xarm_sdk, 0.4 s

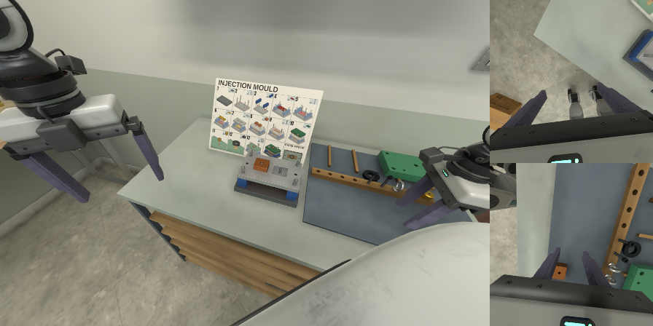R 172 -519 84, 0 0 -100, 74 -67 0, 56. L 436 115 223, 0 0 -100, 0 -100 0, 128. Base. Camera 145 -32 488, 65 -28 -70, -39 -92 0
right.set_servo_cartesian([172.4, -519.2, 84.5, 179.9, -0.2, 47.9])
right.set_gripper_position(374)
left.set_servo_cartesian([435.6, 115.1, 223.1, 180.0, 0.1, 0.1])
left.set_gripper_position(850)
base.move(0.0, 0.0, 0.0)

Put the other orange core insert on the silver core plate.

right.set_servo_cartesian([104.2, -562.1, 69.4, 179.9, -0.2, 47.6])
left.set_servo_cartesian([435.7, 115.1, 223.5, 180.0, 0.0, 0.1])
